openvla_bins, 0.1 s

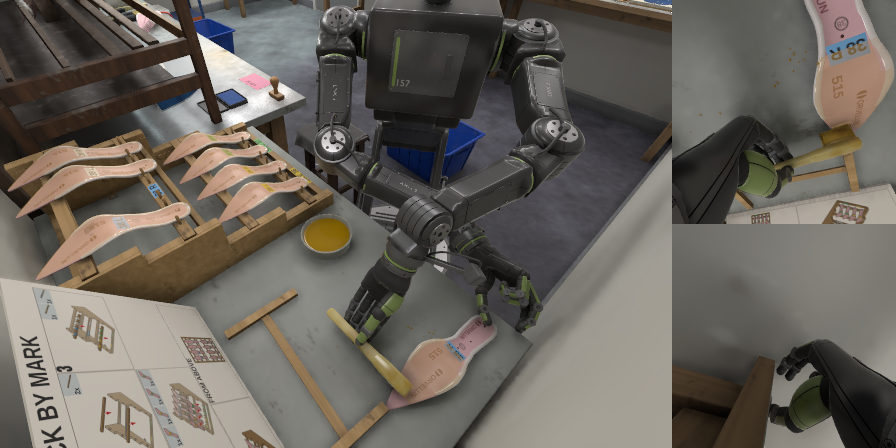R 307 178 603, -20 91 -37, 96 10 -28, 40, tips 14 20 124, 24 74 125, 6 74 125, -10 40 66, -22 39 59. L 45 192 550, -58 79 -22, -11 -34 -93, 3, tips 13 -40 122, 19 -56 125, 4 -61 125, -12 -63 120, -27 -65 108. Base. Camera 1387, -1 -67 -75

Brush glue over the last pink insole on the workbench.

128 128 128 128 128 128 114 128 128 128 128 128 128 128 128 128 128 128 128 128 128 128 129 130 127 128 128 128 0 128 128 128 128 128 128 128 128 128 128 128 128 128 128 128 128 128 128
